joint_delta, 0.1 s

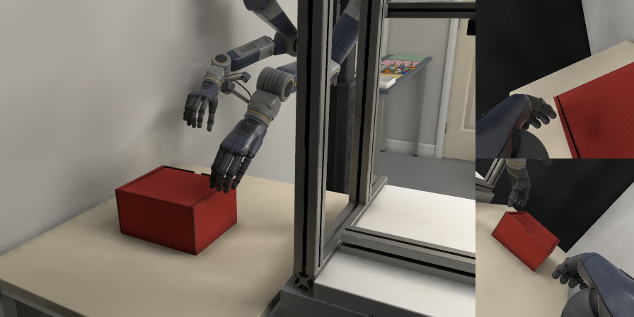R joints 10 -44 18 118 71 -37 -73, 311 -244 156, 38 7 -92, 91 16 39, 74, tips 15 2 124, 21 91 126, 4 92 125, -13 92 121, -27 92 108. L joints -48 38 55 66 -17 -51 4, 611 21 146, 5 -26 -96, -100 -7 -3, 80, tips 15 1 124, 21 -94 125, 4 -94 125, -12 -94 122, -27 -95 107. Torso joints 741. Base. Camera 1452 559 549, -81 -49 -34, -51 86 -3

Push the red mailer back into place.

R500500500500500500500501t500500500i500500500m500499500r500499500l500501500 L523490501476522522478501t500500500i500500500m500500500r500500500l499499500 B500500500
